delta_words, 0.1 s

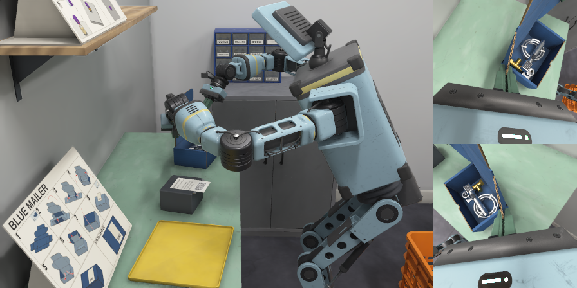R -64 605 1881, -49 74 -46, -70 -3 71, 2. L -156 605 1607, -12 73 67, 99 3 14, 2. Base. Camera 751, 0 37 93, 100 0 0

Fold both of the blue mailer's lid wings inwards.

R right 7 down 2 near 8 cw 11 close 2 L right 11 down 1 away 3 ccw 11 close 2 B500500500
